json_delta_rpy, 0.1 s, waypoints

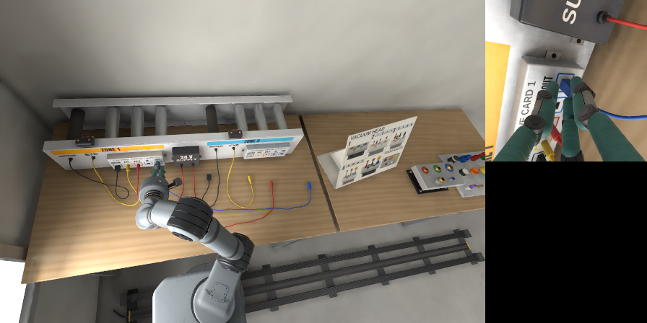R 583 175 77, 84 1 -54, -27 -86 -43, 19. Base. Camera 132 43 1004, 42 -22 -88, -17 -97 16

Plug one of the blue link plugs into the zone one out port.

{"arm": {"position": {"x": -0.5, "y": 0.1, "z": 0.2}, "rotation": {"roll": -0.3, "pitch": -0.1, "yaw": -0.1}, "grip": 0.22}, "base": {"forward": 0.0, "left": 0.3, "turn_left": 0.0}}
